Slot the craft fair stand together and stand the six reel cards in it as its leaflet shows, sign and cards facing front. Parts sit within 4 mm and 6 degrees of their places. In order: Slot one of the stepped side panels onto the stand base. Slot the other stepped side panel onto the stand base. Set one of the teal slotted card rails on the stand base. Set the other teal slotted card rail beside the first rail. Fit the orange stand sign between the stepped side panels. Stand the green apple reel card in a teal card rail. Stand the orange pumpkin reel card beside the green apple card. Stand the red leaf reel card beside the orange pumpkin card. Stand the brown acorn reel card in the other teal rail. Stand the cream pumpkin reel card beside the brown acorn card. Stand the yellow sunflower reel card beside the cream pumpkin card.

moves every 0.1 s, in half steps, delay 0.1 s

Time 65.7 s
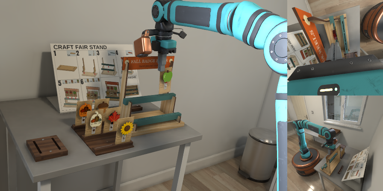C519 R526572535509599506557500418001

R503508499501502503500
R503506499500502504500
R503504499498500506500
R506502500494500509500
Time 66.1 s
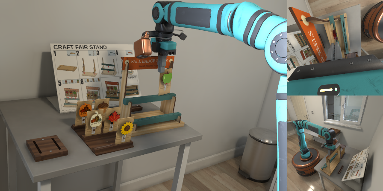C519 R526573535507600506556501417001

R507502503494500509500
R511504504494500510500
R509504504494500509500
R509506504494500509500
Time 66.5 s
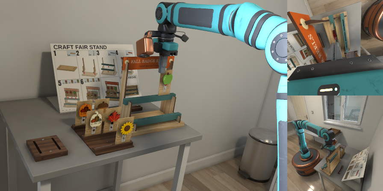C519 R527574536503600503556501417001

R507506503
R507506503
R504504501499500502500
hold
